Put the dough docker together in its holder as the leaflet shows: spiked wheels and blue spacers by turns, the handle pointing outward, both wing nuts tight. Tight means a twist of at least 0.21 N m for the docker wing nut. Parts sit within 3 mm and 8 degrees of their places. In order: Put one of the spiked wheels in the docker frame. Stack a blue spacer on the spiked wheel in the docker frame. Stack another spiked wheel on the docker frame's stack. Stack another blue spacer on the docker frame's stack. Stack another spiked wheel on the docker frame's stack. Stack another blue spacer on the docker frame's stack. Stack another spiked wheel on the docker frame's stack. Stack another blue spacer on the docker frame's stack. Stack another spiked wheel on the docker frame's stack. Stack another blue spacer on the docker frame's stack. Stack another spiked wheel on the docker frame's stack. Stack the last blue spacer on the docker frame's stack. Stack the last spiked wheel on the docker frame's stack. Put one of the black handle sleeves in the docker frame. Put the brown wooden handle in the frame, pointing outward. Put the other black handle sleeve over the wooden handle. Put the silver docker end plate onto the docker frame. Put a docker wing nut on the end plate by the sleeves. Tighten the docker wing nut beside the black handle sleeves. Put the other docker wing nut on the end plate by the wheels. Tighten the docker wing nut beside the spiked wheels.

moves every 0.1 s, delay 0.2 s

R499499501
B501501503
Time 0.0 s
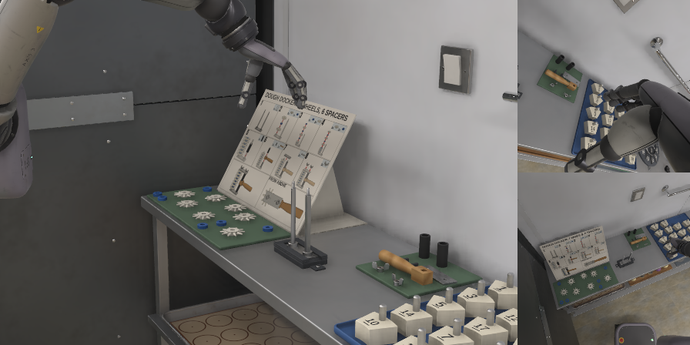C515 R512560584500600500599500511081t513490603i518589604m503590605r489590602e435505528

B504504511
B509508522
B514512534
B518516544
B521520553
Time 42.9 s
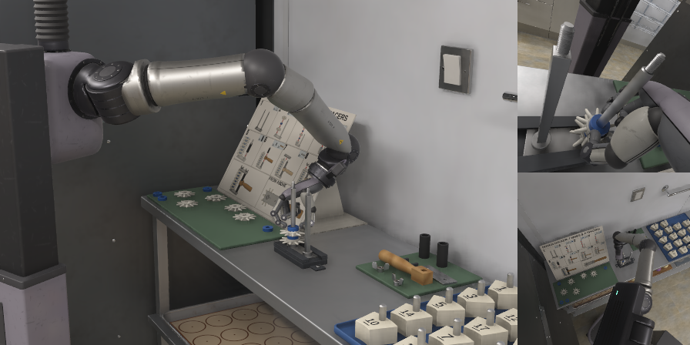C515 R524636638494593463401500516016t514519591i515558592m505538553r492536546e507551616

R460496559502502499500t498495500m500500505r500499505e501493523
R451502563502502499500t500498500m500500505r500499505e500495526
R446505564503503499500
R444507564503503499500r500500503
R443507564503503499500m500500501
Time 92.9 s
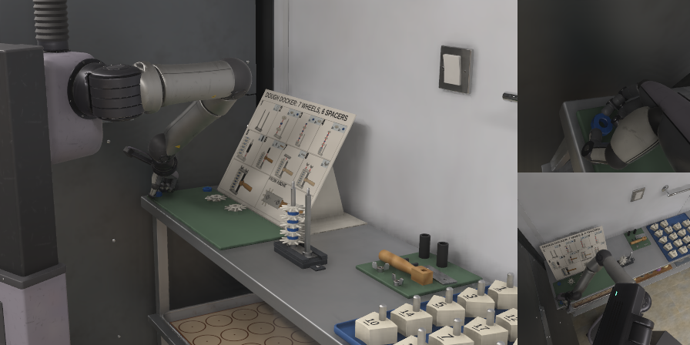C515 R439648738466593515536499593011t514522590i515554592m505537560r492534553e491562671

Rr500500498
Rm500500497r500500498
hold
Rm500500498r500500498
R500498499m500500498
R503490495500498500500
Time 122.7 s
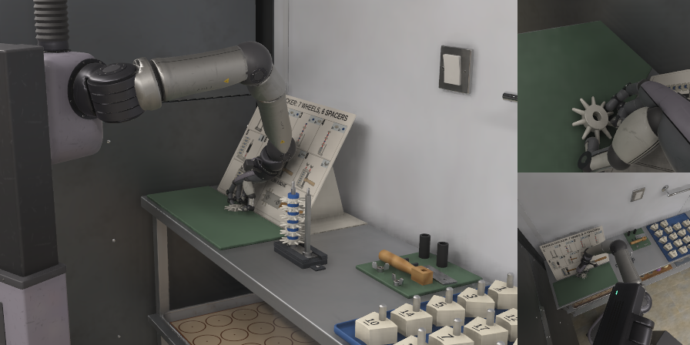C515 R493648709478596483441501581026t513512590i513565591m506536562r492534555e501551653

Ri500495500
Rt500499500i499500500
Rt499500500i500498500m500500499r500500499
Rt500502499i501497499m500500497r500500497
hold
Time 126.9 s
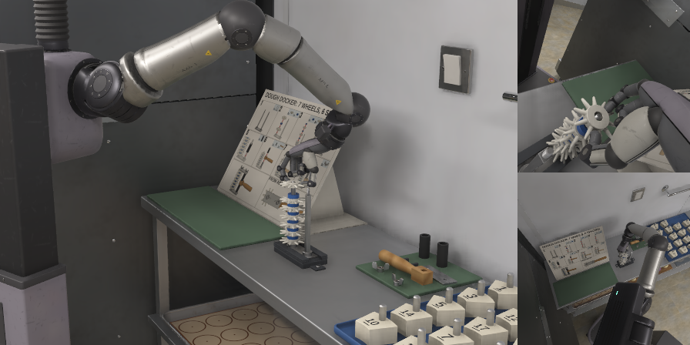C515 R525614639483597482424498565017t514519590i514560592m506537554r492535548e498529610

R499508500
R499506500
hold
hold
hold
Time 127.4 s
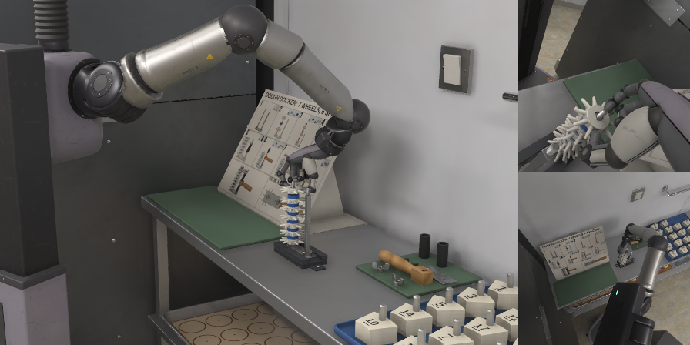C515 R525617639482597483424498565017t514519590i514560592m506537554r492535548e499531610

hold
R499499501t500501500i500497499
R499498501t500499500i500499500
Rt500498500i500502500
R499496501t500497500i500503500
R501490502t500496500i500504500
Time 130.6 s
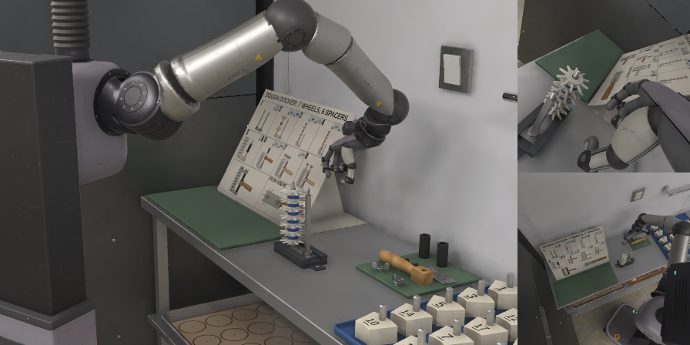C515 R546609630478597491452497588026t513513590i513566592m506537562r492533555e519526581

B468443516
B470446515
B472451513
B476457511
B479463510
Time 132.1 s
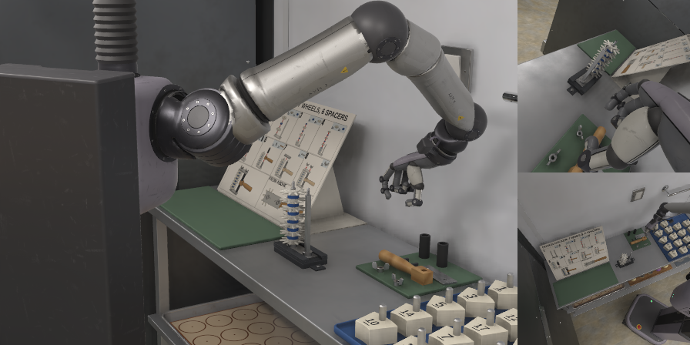C515 R570609594478597489445497583027t513513591i513567593m506537563r492533555e550526540

Rt500482506i505513505m500546529
Rt499488501i505505501m501540513
Rt498495499i503502499m501524502
Rt499497499i501502499
hold
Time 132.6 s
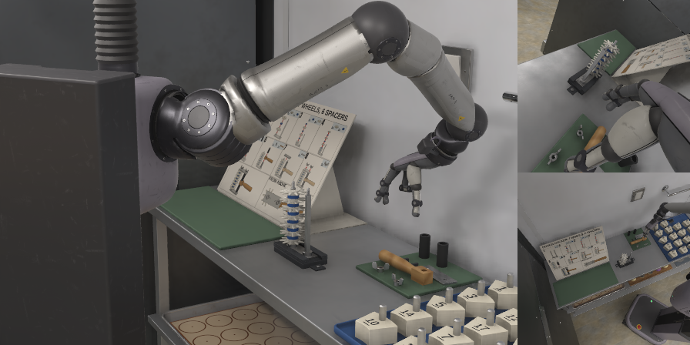C515 R570609594478597489445497583081t514491603i519587605m505583605r492533555e550526540

Rt500499500i500501500
R501500502500505500500t500515501i500487501m500491500
R504502504500513500500t500518502i500483502m500487501
R510505508499525501500t500516501i500486501m500487500
R515509512499539502500t500513500i500488500m500488500
R520511515499549502500t500506500i500490500m500488500
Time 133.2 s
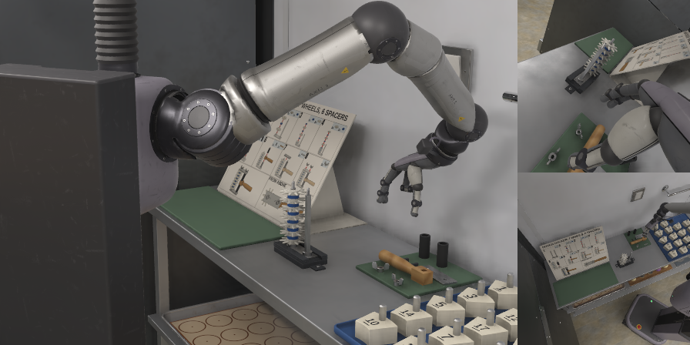C515 R571609594478597490449497586067t513500604i520578605m505582605r492533555e550526540

R522513516499555502500t500506500i500496500m500489500
R523513516500558502500t500504500i500496500m500495500
R523513517500559503500t500501500i500498500m501500500
R522513517501559503500t500505499i500495499m500498499r500500499
R522513517501559503500t500501500i500499500m500499500r500500501
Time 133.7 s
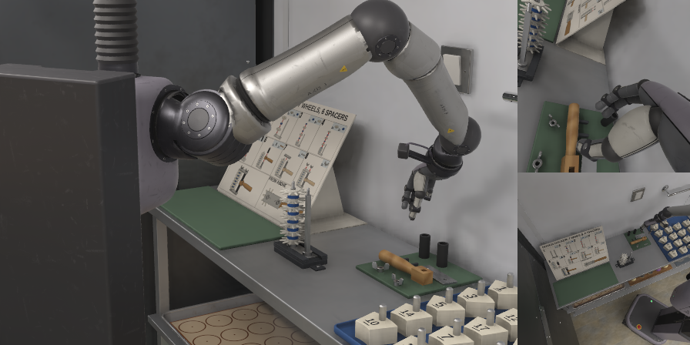C515 R579614601473596505512498599041t513513605i520566606m505565605r492533555e549525537

R522513517501559502500t500505499i500497499m500496499r500500499
R521514517501560502500t499500500i500501500m500499500r500500501e511519502
R520514517502560501500e514525507
R520514517502559501500t500498501e514527519
R519512516503559501500
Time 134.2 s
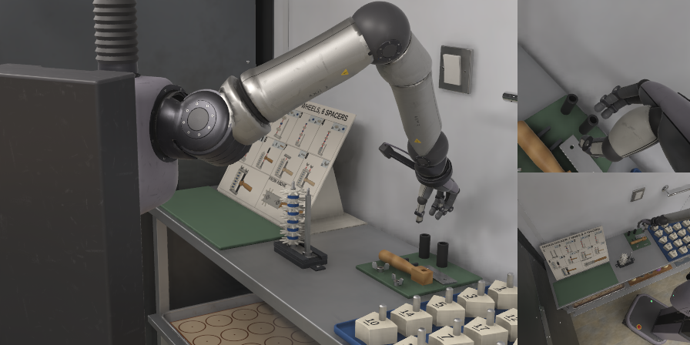C515 R589619609483595526582499557033t513517604i520562605m505563605r492533555e550527537

R517511515503558500500
R513514514503549500500
R509520512502533499500
R506519508501517499500
R503513504
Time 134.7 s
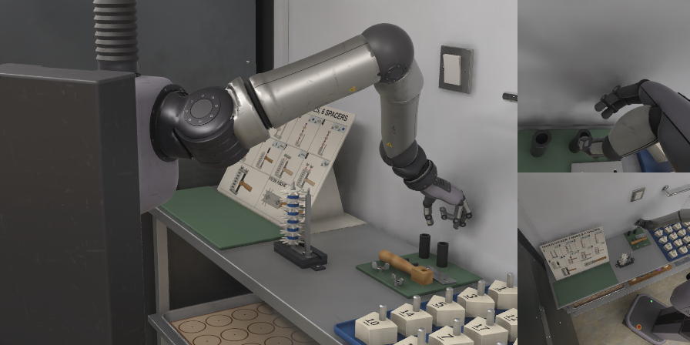C515 R597624615505594534599500486036t513515605i520563605m505563605r492533556e553535551

hold
hold
R498499500500500500500
hold
R499499500
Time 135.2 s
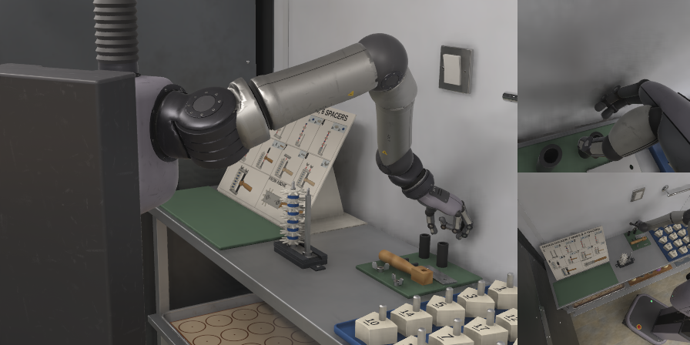C515 R600630618513593534594500465036t513515605i520563605m505563605r492533556e553539558

R499499499
R496501495
R492505491
R492510490
R494514493
R497516497
R498516499
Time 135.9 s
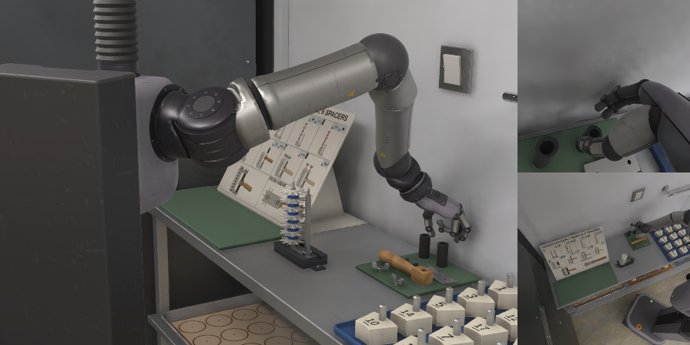C515 R598632616513593534594500465036t513515605i520563605m505563605r492533556e553539557

R499511500
hold
hold
hold
hold
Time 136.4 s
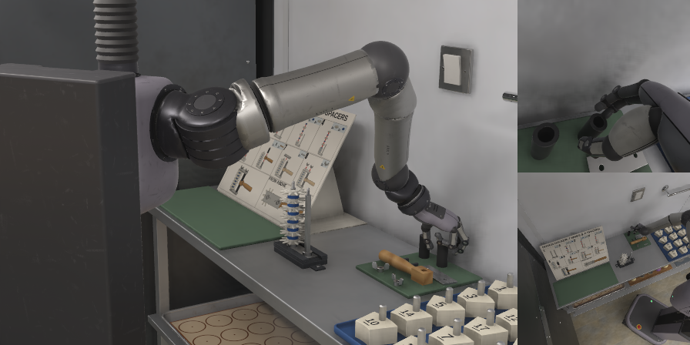C515 R597637615513593534594500465036t513515605i520563605m505563605r492533556e554542559

Rt500506499i500496500m500496500
hold
Ri500496500m500496500
Rt500504500i500496500m500496500
Ri500496500m500496500
Ri500496500m500496500
Rt500503500i500496500m500496500
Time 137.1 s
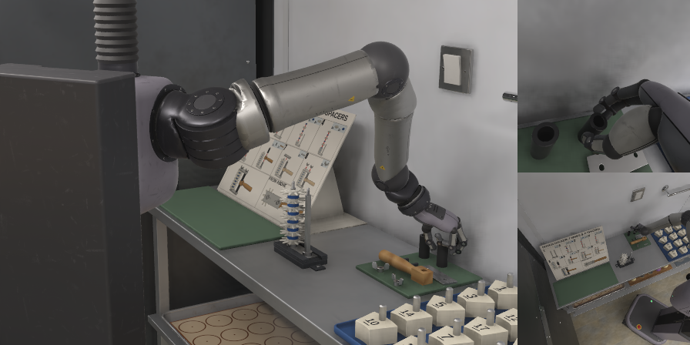C515 R597638615513593534594500465024t513521604i520558605m505558605r492533556e554542559

Rt500503500i500496500m500496500
Rt500504500i500496500m500496500
Rt500499500i500495500m500501500
Rt500501500i500499500m500499500
Rt500506498i500499499m500498499r500500499
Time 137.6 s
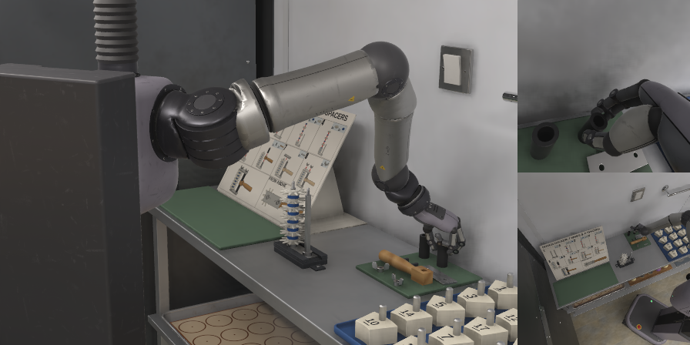C515 R597638615513593534594500465017t513523605i520553605m505553605r492533556e554542559

Rt501511497i499498498m500495498r500500497
Rt500509498i499498499m500497499
Rt500507499i499497500m500496499
Ri500496500r500500498
Ri500496499r500500498
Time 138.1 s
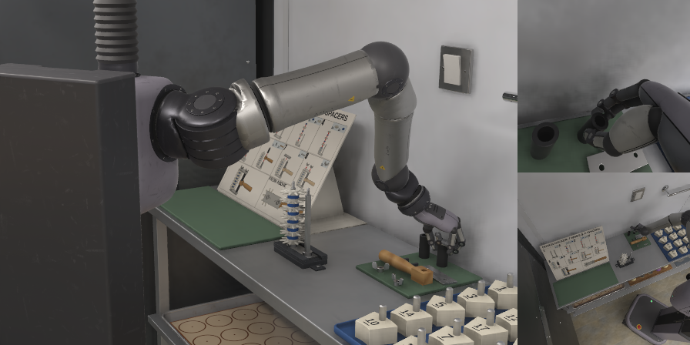C515 R597638615513593534594500465015t513525604i519553605m505553605r492534553e554542559

Rt500507498r500500498
Rt501508498r500500498
Rm500496498r500500498
R499497500r500500498
R498488501r500501498
R494476502t500509498
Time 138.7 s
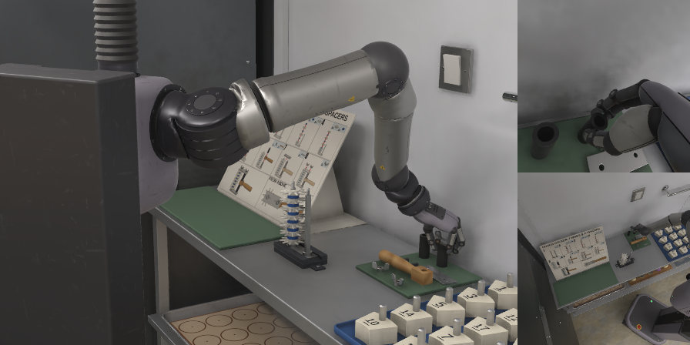C515 R597638615513593534594500465015t513525604i520552605m505553605r492534550e554542559

R481462509500498500500i499496499
R467452516500496500500t501509497m500495498r500501499
R455445522499494500500
R449442524499493500500t501510497
R447441525499493500500r499501499
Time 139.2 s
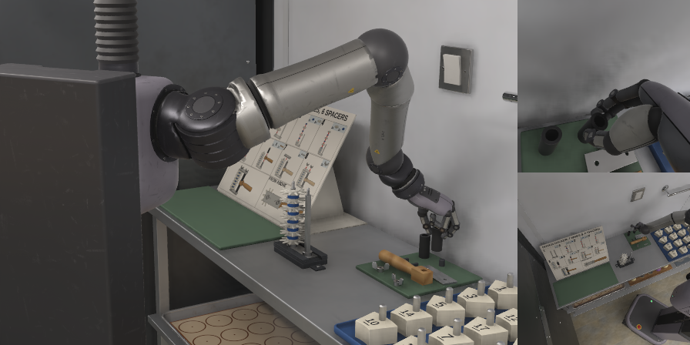C515 R593628617512593534594500466015t513525604i520552605m505553605r492535548e552536557

R445442524499493500500e481468497
R441446520499493500500
R435454513499492500500
R429468500499492500500
R424483487499492500500
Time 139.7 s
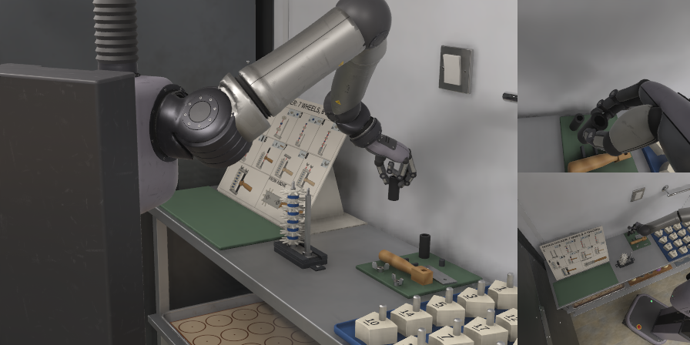C515 R571604627509594534597499476015t513525604i520552605m506553605r491536546e545522555

R423495477499492500500
R426501473499492500500
R438503476499493500500
R452504481499495500500
R471503489500497501500
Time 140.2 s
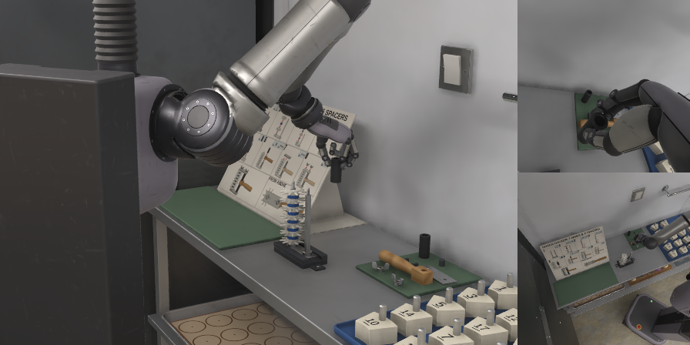C515 R542596622506594534599499487015t513525604i520552605m506553605r491536546e537512554

hold
R495500498
hold
hold
hold
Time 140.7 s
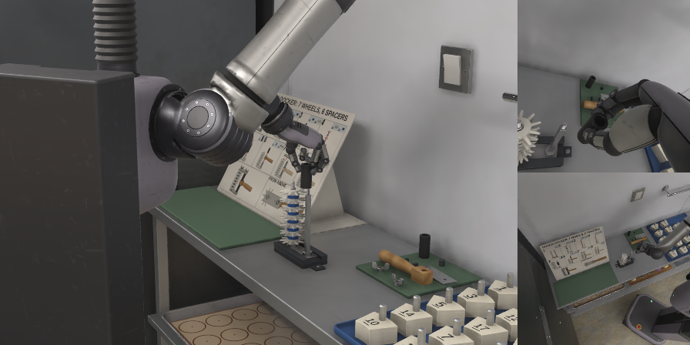C515 R529598617504594534600499491015t513525604i520552605m506553605r491536546e534510555

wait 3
R500500508
R502501515499500499500
R503502522
R503503523499500498500
R502506518
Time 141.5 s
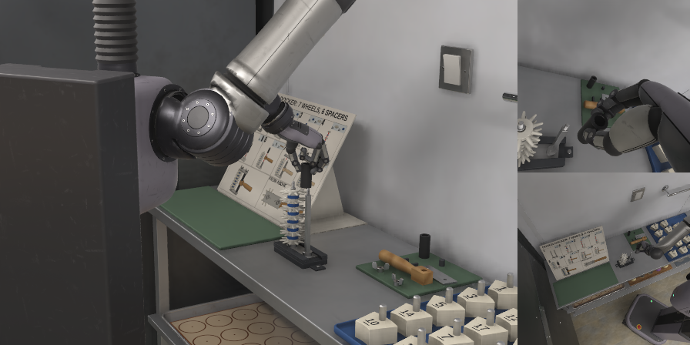C515 R530598619504594534600499491015t513525604i520552605m506553605r491536546e534510557

R501509510
R500511504
R499512501
hold
hold
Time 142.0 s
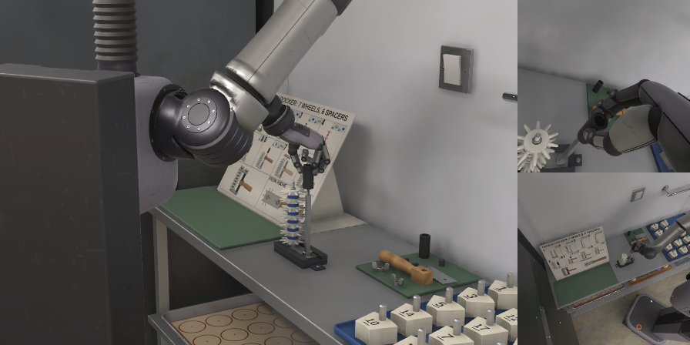C515 R531601625505594533600498491015t513525604i520552605m506553605r491536546e532512563

R499501500
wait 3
R499500500
R499501499
R499504499
R499505499
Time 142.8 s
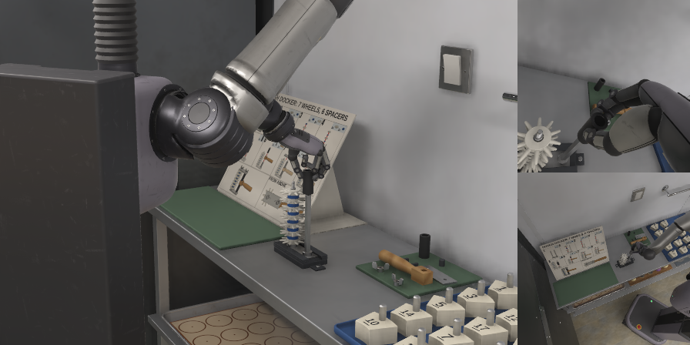C515 R531603625505594533600498491015t513525604i520552605m506553605r491536546e533513565

R499504500
hold
hold
R499500500
hold
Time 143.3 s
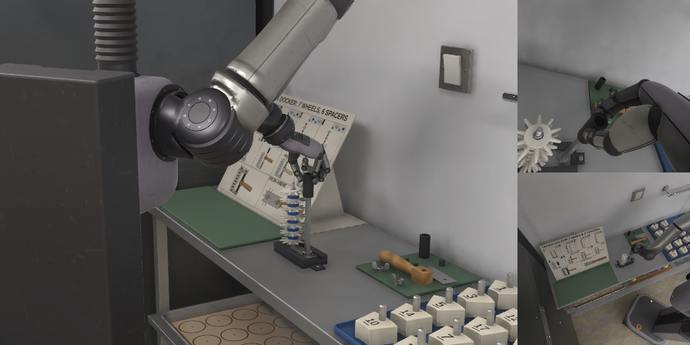C515 R531605625505594533600498492015t513525604i520552605m506553605r491536546e533513566

hold
R499512500
R499525500
R499541500e505524528
R499552501
R499557500
R499555500
